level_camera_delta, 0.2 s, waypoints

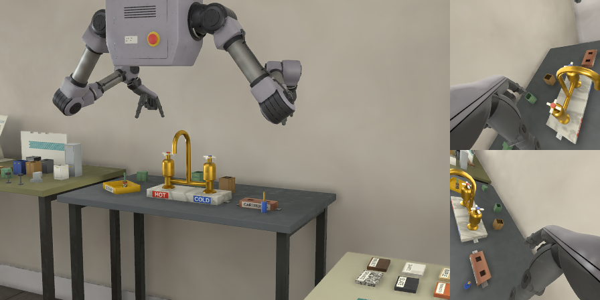R 216 203 2210, 0 100 0, -11 0 99, 96, tips 15 -12 123, 26 105 124, 5 106 125, -16 106 122, -40 102 103. L -328 203 2484, 0 100 0, -85 0 -53, 71, tips 15 12 123, 26 -105 125, 5 -44 74, -11 -40 66, -27 -38 59. Base. Camera 561, 0 14 99, 100 0 0

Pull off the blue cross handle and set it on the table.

R500500500 L499500500t500501500i500500500m500500500r500500500l500500500 B501547500
